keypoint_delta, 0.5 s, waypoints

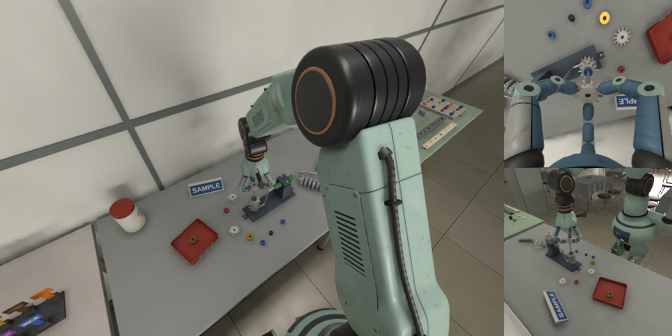R 8 582 462, 1 100 0, -95 1 30, 34, tips 0 -25 132, 22 13 132, -21 13 132. Base. Camera 755, 0 73 69, 100 0 0

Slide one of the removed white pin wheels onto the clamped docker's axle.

R500540500486499504514499495t500506497i493496496m507496497
